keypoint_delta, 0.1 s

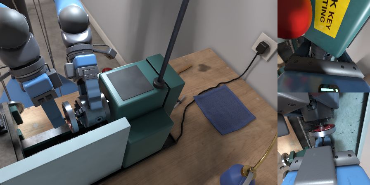R -125 481 281, 37 86 -34, 44 -49 -75, 9. L -51 482 329, 29 56 -77, 29 -82 -49, 81. Camera 682, 11 78 62, 99 -14 0

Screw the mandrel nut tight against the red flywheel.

R498504507499500495509483478 L500500500497509504504493496
